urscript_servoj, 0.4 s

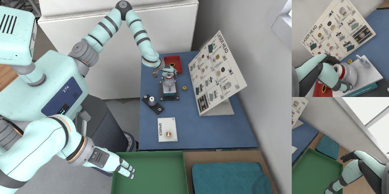R joints 118 71 -77 117 -125 99 -136, 480 -139 351, 0 0 -100, 100 0 0, 81, tips 13 -10 103, 18 89 104, 3 90 105. L joints 106 98 -118 126 -151 73 -98, 449 411 124, 0 0 -100, -79 -62 0, 52, tips 13 -6 105, 18 -71 106, 4 -71 106. Torso joints 225. Base. Camera 636 -160 801, -32 48 -82, 91 41 -11
servoj([2.0637, 1.2333, -1.3493, 2.0435, -2.1892, 1.7259, -2.3734]) # right
rq_move(0) # right
set_thumb([0.013, -0.010, 0.103]) # right
set_index([0.018, 0.089, 0.104]) # right
set_middle([0.003, 0.090, 0.105]) # right
servoj([1.8574, 1.7152, -2.0664, 2.1984, -2.6357, 1.2819, -1.7065]) # left
rq_move(89) # left
set_thumb([0.013, -0.006, 0.105]) # left
set_index([0.018, -0.071, 0.106]) # left
set_middle([0.004, -0.071, 0.106]) # left
set_torso([0.225])
set_base([0.000, 0.000, 0.0000])

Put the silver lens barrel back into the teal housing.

servoj([1.8433, 1.7058, -2.0677, 2.1943, -2.6464, 1.2735, -1.6881]) # left
rq_move(136) # left
set_thumb([0.014, -0.028, 0.102]) # left
set_index([0.017, -0.058, 0.105]) # left
set_middle([0.004, -0.062, 0.104]) # left
